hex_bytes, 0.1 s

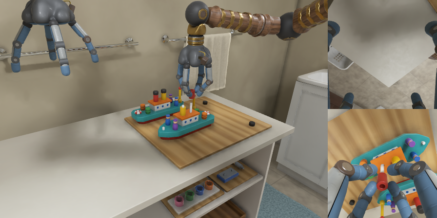R 116 308 850, 0 100 0, -82 0 58, 34, tips 0 -27 179, 26 0 179, 1 27 179, -27 0 179. L -317 153 680, 0 100 0, 85 0 53, 195, tips 0 110 179, 110 0 179, 0 -110 179, -110 0 179. Camera 501, 0 42 91, 100 0 0

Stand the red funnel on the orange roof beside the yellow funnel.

7F9807858800800800E768008008008008008007F37F57FE800800800800800800800800800000800800800800800800800800800800800800
